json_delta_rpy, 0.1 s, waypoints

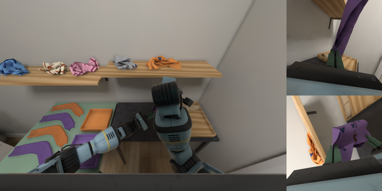R 485 -118 381, 80 -25 -55, -52 17 -84, 3. L 511 -76 163, 50 -84 20, -86 -51 -1, 3. Base. Head 0 42. Camera 110 0 680, 74 0 -67, 0 -100 0

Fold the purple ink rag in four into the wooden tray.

{"right": {"position": {"x": 5.5, "y": 3.0, "z": -19.8}, "rotation": {"roll": -0.1, "pitch": 0.4, "yaw": 0.0}, "grip": 0.03}, "left": {"position": {"x": -14.4, "y": 5.3, "z": -9.6}, "rotation": {"roll": 1.1, "pitch": 10.0, "yaw": 1.3}}, "base": {"forward": -0.3, "left": 0.0, "turn_left": 0.0}, "head": {"pan": -0.1, "tilt": -0.4}}
